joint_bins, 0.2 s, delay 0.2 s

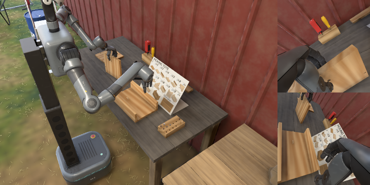R joints -3 53 9 116 80 -79 -38, 478 -353 1089, 1 -1 -100, 58 82 0, 44, tips 17 16 123, 26 77 124, 6 77 124, -15 77 121. L joints 55 80 -99 124 13 -57 111, 491 262 986, 0 0 -100, -96 -29 0, 45, tips 17 -16 124, 26 -77 125, 6 -78 124, -15 -78 121. Torso joints 838. Base. Camera -98 -1349 2048, 35 67 -66, 88 -48 -1

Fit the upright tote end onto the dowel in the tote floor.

128 128 128 128 128 128 128 119 128 128 128 128 128 128 128 128 128 128 128 128 128 128 128 128 128 128 128 83 128 126 128 128 131 128 128 130 128 128 131 128 128 128 128 128
